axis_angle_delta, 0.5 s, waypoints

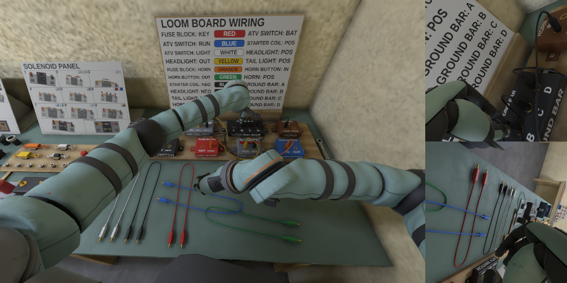R 346 90 146, 71 26 -65, -54 80 -27, 12, tips 14 22 90, 14 57 91, 6 36 63. L 664 39 78, 2 5 -100, -98 21 -1, 0, tips 12 -32 105, 14 -46 106, 6 -37 56. Base. Head 14 43. Camera 119 20 545, 64 18 -74, 24 -97 -2

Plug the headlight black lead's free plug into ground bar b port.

right position: 0.0 0.0 0.0; gripper: 1.2; thumb: 0.0 0.0 0.0; index: 0.0 0.0 0.0; middle: 0.0 0.0 0.0
left position: -0.1 0.0 -1.8; rotation: 0.40 0.88 0.26 0.2; thumb: 0.1 -1.1 -0.4; index: 0.2 1.1 -0.4; middle: 0.0 -0.1 -0.3
base: 0.0 0.0 0.0
